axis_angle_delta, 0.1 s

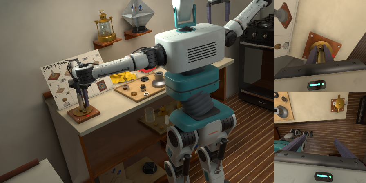R 311 -402 1218, 0 0 -100, 0 -100 0, 128. L 383 548 904, 0 0 -100, -74 -67 0, 28. Base. Camera -1112 752 1648, 84 -31 -44, -40 -90 -13

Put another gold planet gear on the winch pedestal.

left position: 0.0 0.0 -1.0; gripper: 0.0
base: 0.0 0.0 0.0
